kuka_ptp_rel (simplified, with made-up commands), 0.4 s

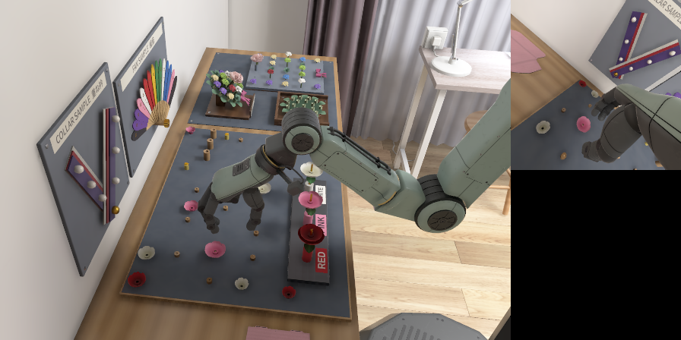R joints -29 15 111 1 -88 -1, 564 294 112, 1 1 -100, 86 50 1, 57, tips 19 18 149, 30 94 150, 8 94 150, -13 49 79. Torso joints 619. Base. Camera 205 868 809, 37 -68 -63, -86 -50 4

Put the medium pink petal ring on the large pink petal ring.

PTP_REL {A1 0.07, A2 1.43, A3 -8.83, A4 -0.66, A5 7.24, A6 1.29}
GRIP(56.1)
